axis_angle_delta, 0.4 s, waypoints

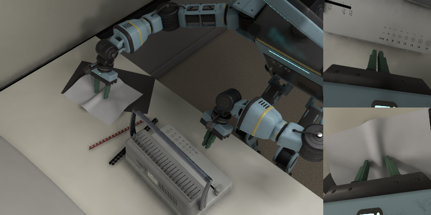R 634 -568 757, 32 4 -95, 12 -99 0, 45. L 541 -61 795, 38 -4 -92, -9 -100 0, 6. Camera 1242 394 1988, -46 -45 -77, -70 71 0

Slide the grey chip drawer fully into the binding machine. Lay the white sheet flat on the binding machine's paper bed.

right position: -0.1 0.0 -0.4; rotation: 0.99 -0.03 -0.16 0.3; gripper: 3.2
left position: -2.5 7.8 4.0; rotation: -0.02 -0.08 -1.00 8.4; gripper: 2.7
